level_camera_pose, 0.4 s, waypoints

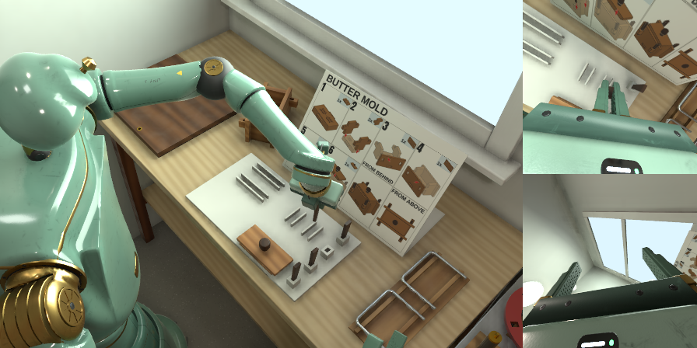R 182 696 285, 43 -61 67, 51 77 38, 110. L 144 954 734, 17 94 31, 88 0 -48, 7. Base. Camera 1079, 1 76 65, 100 -1 0
R546674321543439567551577538110 L536738434517594531588500452007 B500500500

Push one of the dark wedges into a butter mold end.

R545674321 L522735463496593536600501508000
